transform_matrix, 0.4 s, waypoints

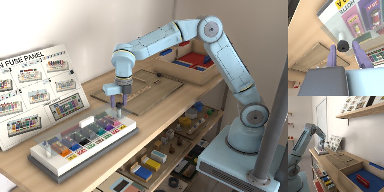R 470 360 111, 1 -1 -100, 46 89 0, 38. Base. Camera -170 1140 677, 50 -73 -47, -80 -59 5
matrix: -0.889 0.458 0.006 0.470 0.458 0.889 -0.007 0.360 -0.008 -0.003 -1.000 0.111; gripper: 0.038
base: 0.000 0.000 0.000

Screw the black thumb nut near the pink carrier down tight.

matrix: -0.945 -0.326 0.011 0.484 -0.326 0.945 -0.001 0.360 -0.010 -0.004 -1.000 0.111
